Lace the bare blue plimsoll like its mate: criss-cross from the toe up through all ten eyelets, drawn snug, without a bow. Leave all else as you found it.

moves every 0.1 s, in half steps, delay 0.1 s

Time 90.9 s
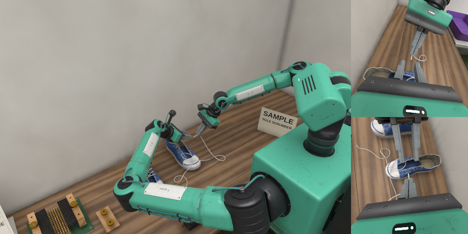C536 R527729528449584482447485583001e642652536 L517726523570554547555501417026e464690405

R506460499475498497500 L508494498
R504476499485500499500
hold
R502498498
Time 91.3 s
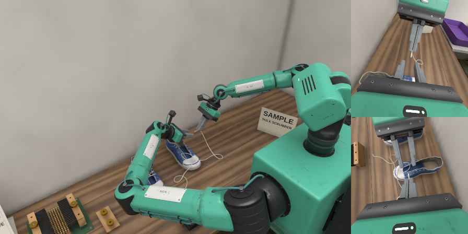C536 R527723528451582469446499584001e645655537 L519725523573550548555500417026e464693404

hold
hold
hold
hold
L513498505502500500497
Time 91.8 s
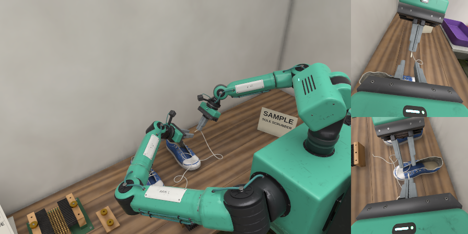C536 R528723528451582469446499584001e645655537 L519725523573550548555500416026e464693404

L527498513502500500494
L532498516
L528498515
L518498507
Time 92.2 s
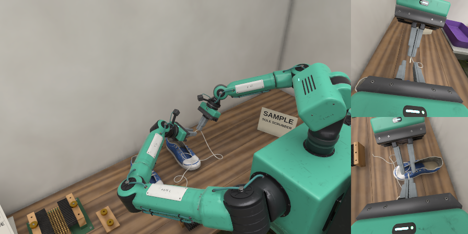C536 R528723528451582469446499584001e645655537 L524725526573549548555500416020e466693407

hold
hold
L500498498500500500480
hold
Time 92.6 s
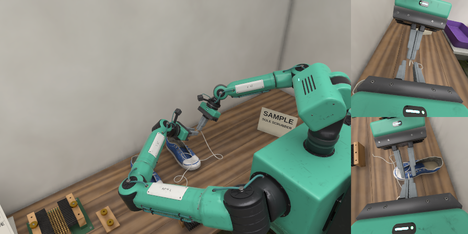C536 R528723528451582469446499584001e645655537 L525725527573549548555500416020e467693408

hold
hold
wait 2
R502498498500500500529
hold
